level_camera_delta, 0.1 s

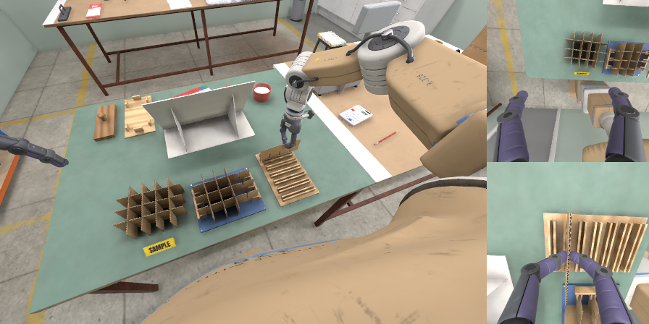R 173 572 487, 1 100 -4, 34 -4 -94, 0, tips 0 -7 145, 0 7 146. L -386 260 152, 0 100 0, 91 0 42, 126, tips 0 75 146, 0 -74 147. Base. Head -25 55. Camera 675, 0 82 57, 100 0 0

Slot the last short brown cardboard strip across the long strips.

R494456492500505500501t500514493i500479489 L500500500
